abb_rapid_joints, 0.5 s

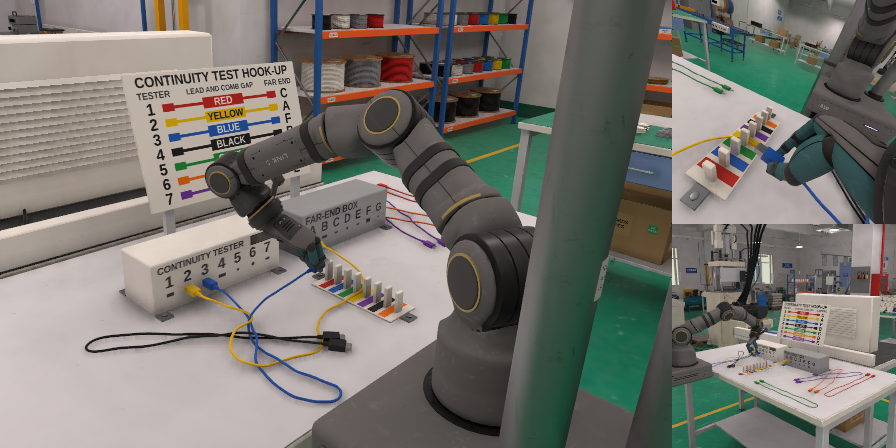R joints 26 58 42 72 132 -107 29, 458 -103 72, 0 -46 -89, -100 -1 0, 4, tips 14 27 104, 13 50 106, 6 38 52. Torso joints 512. Base. Camera -200 564 525, 63 -68 -37, -73 -68 3
MoveAbsJ [25.5,58.5,41.6,72.2,131.6,-107.3,28.8], vmax, fine, tool0;
g_MoveTo 4.3;
Set_thumb [14.2,27.0,104.3];
Set_index [13.2,49.5,105.7];
Set_middle [5.8,38.3,52.4];
Set_torso [512.2];
Set_base [0.0,0.0,0.0];

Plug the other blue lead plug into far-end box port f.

MoveAbsJ [31.7,58.9,40.6,70.0,130.0,-105.7,19.8], vmax, fine, tool0;
g_MoveTo 0.0;
Set_thumb [13.9,37.1,101.2];
Set_index [14.7,38.9,102.4];
